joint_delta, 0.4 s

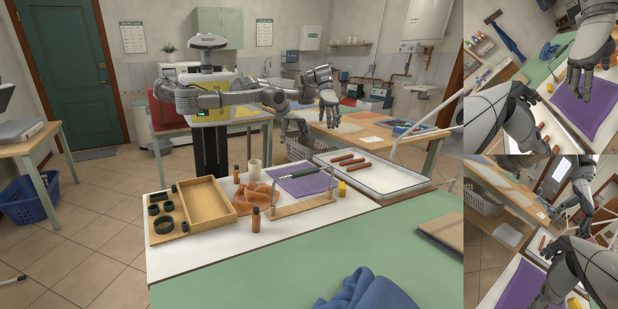R joints 95 5 -73 89 89 -50 3, 448 345 967, -1 3 -100, -17 98 3, 101, tips 9 -7 134, 25 110 136, 6 110 135, -11 111 131. L joints -20 75 41 135 79 -81 26, 426 513 1022, 0 0 -100, -100 8 0, 101, tips 9 7 134, 25 -110 135, 6 -110 135, -11 -111 131. Torso joints 657. Base. Camera 1399 -105 1344, -90 15 -41, 18 98 -3

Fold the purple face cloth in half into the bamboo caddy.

R483495485500482511502469t503516500i500483500m500482500r500483500 L590553387438585575357469t503484500i500517500m500518500r500517500 B500500500
